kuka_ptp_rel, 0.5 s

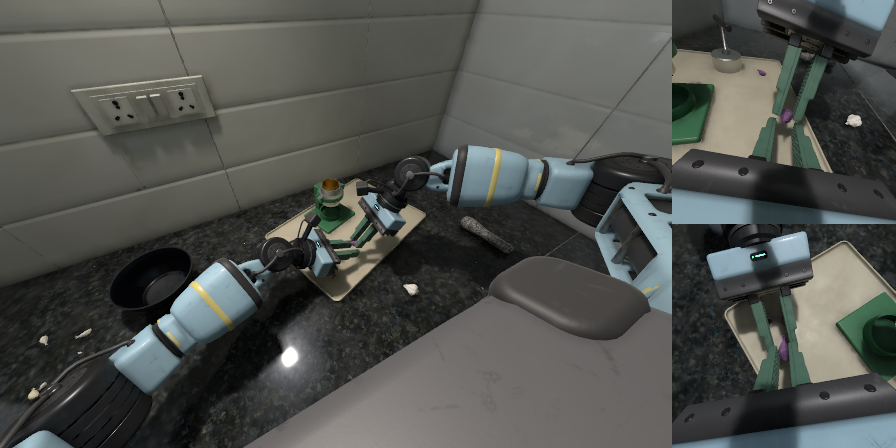R joints 103 65 -93 105 -73 56 -58, 486 -262 71, 9 53 -84, 100 -4 8, 14. L joints 79 -2 -76 67 -80 34 -53, 486 -243 47, -1 -92 -40, -100 1 0, 23. Torso joints 440. Base. Head -27 45. Camera 168 -37 514, 63 -32 -71, -46 -89 0

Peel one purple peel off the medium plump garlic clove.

R: GRIP(11.8)
L: PTP_REL {A1 1.69, A2 -0.39, A3 -1.24, A4 0.02, A5 -1.17, A6 0.30, A7 3.13}
L: GRIP(19.0)
